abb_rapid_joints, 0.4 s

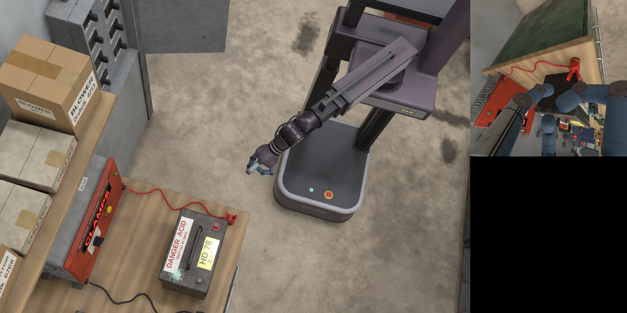R joints 35 13 63 -9 -57 -65, 562 -400 1098, 36 -42 -83, 82 56 7, 9, tips 0 0 147, 17 9 109, -16 9 108. Torso joints 822. Camera 1313 -394 2846, -41 -4 -91, -27 96 8
MoveAbsJ [35.0,13.2,62.7,-9.5,-57.2,-65.3], vmax, fine, tool0;
g_MoveTo 9.4;
Set_thumb [0.0,0.3,147.1];
Set_index [16.6,9.4,108.5];
Set_middle [-16.2,9.4,108.3];
Set_torso [822.3];

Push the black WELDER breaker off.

MoveAbsJ [44.2,8.5,56.9,-13.2,-54.6,-53.7], vmax, fine, tool0;
g_MoveTo 9.5;
Set_thumb [0.0,0.1,147.2];
Set_index [16.8,9.4,108.5];
Set_middle [-16.5,9.8,109.0];
Set_torso [821.5];
